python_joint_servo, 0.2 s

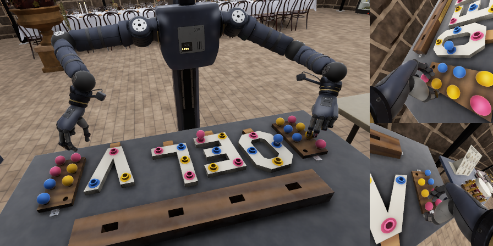R joints 42 89 -58 114 45 -66 82, 458 -502 101, 0 0 -100, 73 -68 0, 39, tips 15 20 125, 23 74 126, 6 74 125, -10 40 66, -21 39 60. L joints 37 59 -36 86 83 -60 -30, 566 362 61, 0 0 -100, -76 65 0, 39, tips 15 -19 124, 23 -74 126, 7 -74 125, -10 -40 66, -21 -39 59. Torso joints 643. Base. Camera 1083 -210 553, -81 13 -57, 19 98 -6
right.servo_j([0.739, 1.557, -1.015, 1.995, 0.782, -1.153, 1.428])
right.gripper.move(0.039)
right.move_thumb(0.015, 0.020, 0.125)
right.move_index(0.023, 0.074, 0.126)
right.move_middle(0.006, 0.074, 0.125)
right.move_ring(-0.010, 0.040, 0.066)
right.move_little(-0.021, 0.039, 0.060)
left.servo_j([0.644, 1.029, -0.634, 1.507, 1.451, -1.045, -0.529])
left.gripper.move(0.039)
left.move_thumb(0.015, -0.019, 0.124)
left.move_index(0.023, -0.074, 0.126)
left.move_middle(0.007, -0.074, 0.125)
left.move_ring(-0.010, -0.040, 0.066)
left.move_little(-0.021, -0.039, 0.059)
torso.move(0.643)
base.move(0.000, 0.000, 0.000)

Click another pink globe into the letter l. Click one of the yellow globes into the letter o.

right.servo_j([0.704, 1.553, -1.038, 1.904, 0.765, -1.090, 1.453])
right.move_thumb(0.015, 0.019, 0.125)
right.move_ring(-0.010, 0.041, 0.065)
left.servo_j([0.631, 1.021, -0.637, 1.496, 1.446, -1.029, -0.539])
